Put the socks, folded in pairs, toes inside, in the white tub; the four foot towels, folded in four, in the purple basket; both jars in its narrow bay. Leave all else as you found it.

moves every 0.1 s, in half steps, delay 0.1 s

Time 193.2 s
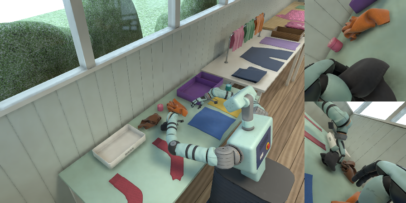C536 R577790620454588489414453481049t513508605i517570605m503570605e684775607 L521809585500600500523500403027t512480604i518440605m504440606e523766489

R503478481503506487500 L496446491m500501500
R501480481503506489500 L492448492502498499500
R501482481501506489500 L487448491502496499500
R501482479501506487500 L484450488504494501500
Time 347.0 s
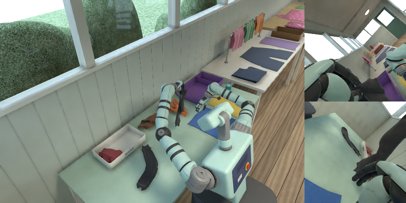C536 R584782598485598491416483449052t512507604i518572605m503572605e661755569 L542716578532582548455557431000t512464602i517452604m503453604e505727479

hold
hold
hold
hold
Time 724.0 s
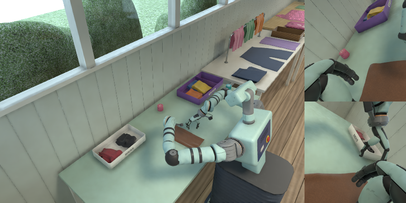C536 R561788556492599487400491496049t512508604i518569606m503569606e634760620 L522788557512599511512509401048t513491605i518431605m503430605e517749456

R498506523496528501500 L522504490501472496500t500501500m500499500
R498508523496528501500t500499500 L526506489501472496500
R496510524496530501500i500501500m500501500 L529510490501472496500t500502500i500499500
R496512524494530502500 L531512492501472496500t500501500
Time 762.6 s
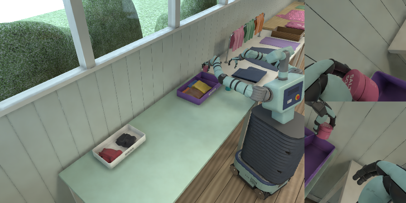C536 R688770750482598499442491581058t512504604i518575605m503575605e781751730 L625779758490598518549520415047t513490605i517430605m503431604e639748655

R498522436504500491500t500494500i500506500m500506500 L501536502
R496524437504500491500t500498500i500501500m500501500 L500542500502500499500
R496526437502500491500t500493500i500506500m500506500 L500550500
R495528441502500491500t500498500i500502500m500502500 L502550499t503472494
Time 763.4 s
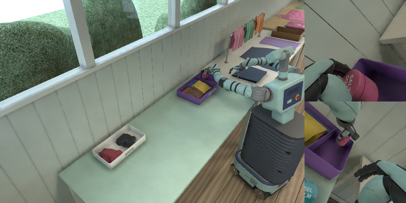C536 R686780727492600504442492581077t512494604i518585605m503584605e774751729 L624797759490598518550521416047t511490605i518430605m503430604e642757657

R490512478 L501528498
R491510480501500498500 L501526496
R494510483501500498500 L503520497t504472494
R495508487501500498500 L501516498
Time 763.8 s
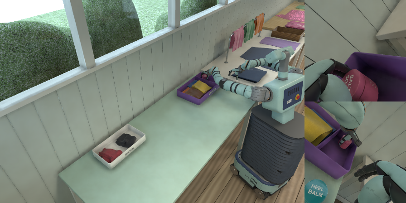C536 R684783722495600505442493581079t512493604i518585605m503585605e769751728 L624805759490598518550521416047t511490605i518430605m503430604e643761657

R496506491 L501514498
R496504493 L501510498
R498504494 L501508498
R498502494
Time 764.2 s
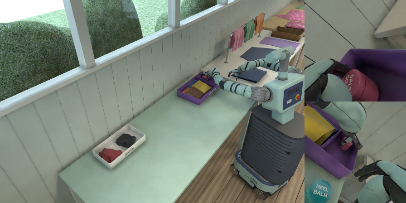C536 R683785720496600506442493581079t512493604i518585605m503585605e767751728 L624808759490598518550521416047t513490605i518430605m503431604e644762657

L501502498
L501502498
hold
hold
hold
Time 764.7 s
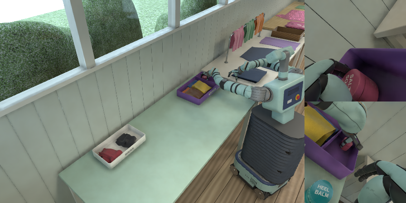C536 R682785720496600505442493581079t512493604i518585605m503585605e766751727 L624808759490598518550521416048t512490605i518430605m503431604e644763657

hold
Lt501486499i500510500m500504499
Lt499500500i500501500m500501500
Lt500501500i500499500m500499500
Lt500501500i500498500m500498500
Lt500501500i500498500m500498500
Lt500502500i500498500m500497500
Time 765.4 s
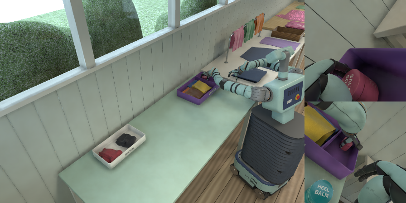C536 R682785720496600505442493581079t512493604i518585605m503585605e766751728 L624808759490598518550521416052t512493605i518428605m503429604e644763657

Lt501509500i500492500m500492501
Lt501507500i500491500m500494501
Lt500504500i500494500m501497501
Li500501500
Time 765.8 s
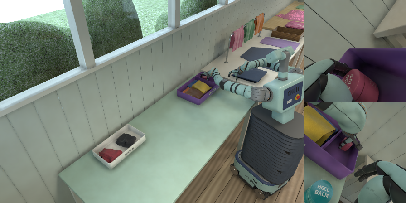C536 R682785720496600506442493581079t512493604i518585605m503585605e766751728 L624808759490598518550521416065t513499605i518420606m503423605e644763657

Lt500499500i500504500
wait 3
Lt500504500i500496500m500496500
hold
L501498498
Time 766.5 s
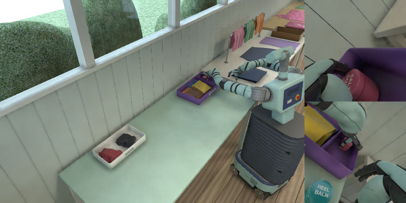C536 R682785720496600506442493581079t512493604i518585605m503585605e766751728 L624808759490598518550521416068t513501605i518420606m504421606e644763657

hold
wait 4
L501500496
hold
L501500496
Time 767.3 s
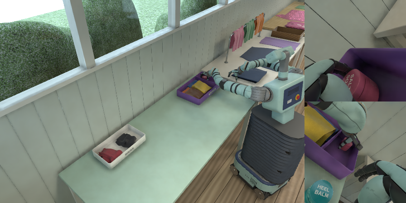C536 R682785720496600506442493581079t512493604i518585605m503585605e766751728 L624808759490598518550521416072t512503605i518418606m504419605e644763657

hold
hold
L501484498
L503470497
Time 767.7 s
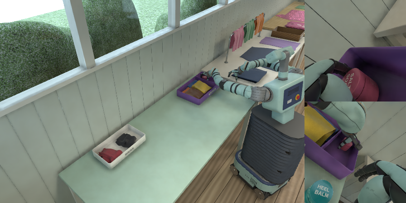C536 R682785720496600506442493581079t512493604i518585605m503585605e766751728 L624808759490598518550521416072t512503605i518418606m504419605e644763657

L503464495e492478500
L501462496e492476500
L501460498
L503458495
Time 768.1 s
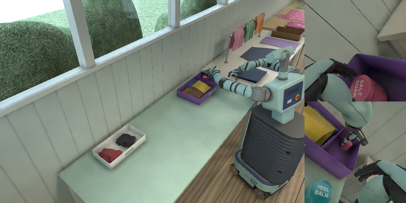C536 R682785720496600506442493581079t512493604i518585605m503585605e766751727 L624801758490598519550521416072t512503605i518418606m504419605e642759656

L502452491
L501446487
L500442484
L496440478
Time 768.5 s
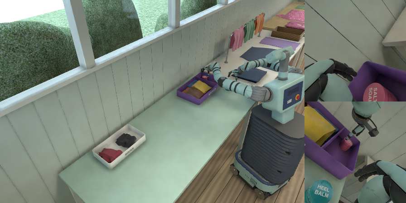C536 R682785720496600505442493581079t512493604i518585605m503585605e766751728 L624790757490598519550521416072t513503605i518418606m504419605e639754655

L497448474
L497458472
L496470470
L495480466
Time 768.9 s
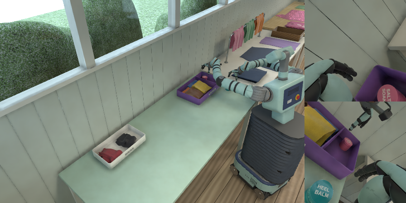C536 R682785720496600505442493581079t512493604i518585605m503585605e766751728 L623779752490598519550521416072t513503605i518418606m504419605e633750650

L492484461
L491482457e471486466
L491484451498500499500
L490486447
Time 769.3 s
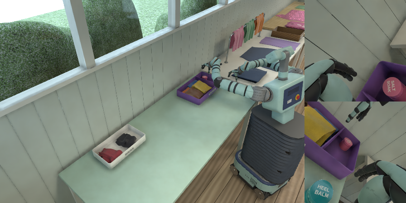C536 R682785720496600505442493581079t512493604i518585605m503585605e766751728 L622775744490598519550521416072t513503605i518418606m504419605e626748643

L489488443
L486488438498502499500t500501500
L485488434t500496501i500503501m500501500
L485490427496500499500t500499500i500501500m499500500
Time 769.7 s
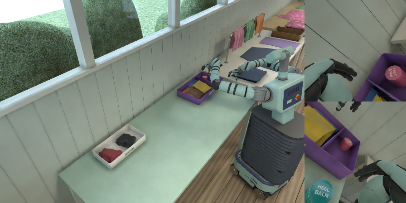C536 R682785720496600505442493581079t512493604i518585605m503585605e766751728 L619772731490598518549520415072t512504605i518418606m504419605e619746631

L484490424495500497500t500494501i500504501m500502500
L483492420497502497500t500501499i500499499m500500499
L482494416497502497500t500498500i500501500m500501500
L479494412495502497500t500492500i500505500m500503500
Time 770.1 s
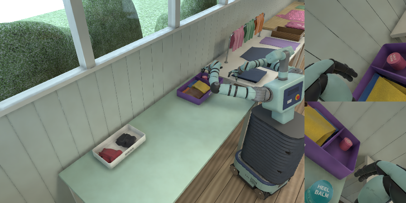C536 R682785720496600505442493581079t512493604i518585605m503585605e766751728 L616770717491598517549519415067t513500605i518421606m503420605e613743615

L478494407t500502499i500498499m500499500
L477496403496502499500i500497499
L478498398495502497500t500506499m500498500
L479498402
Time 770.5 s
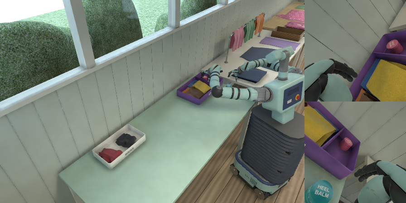C536 R682785720496600505442493581079t512493604i518585605m503585605e766751728 L610768694492599515548517414067t513500605i518420605m503420605e611738594

L488498439
L497498480498500499500
hold
hold
